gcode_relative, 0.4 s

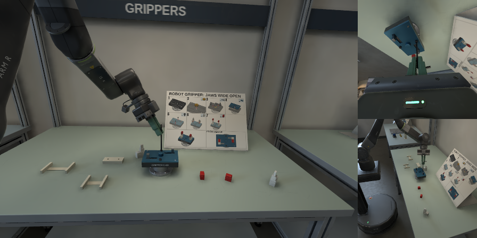R 579 -202 147, -14 -52 -84, 96 -26 0, 4. Base. Camera -1 -278 396, 95 0 -32, 1 -100 4

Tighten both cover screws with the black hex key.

G91 G1 X-0.1 Y0.4 Z6.6 A0.0 B0.0 C0.0 S0.0
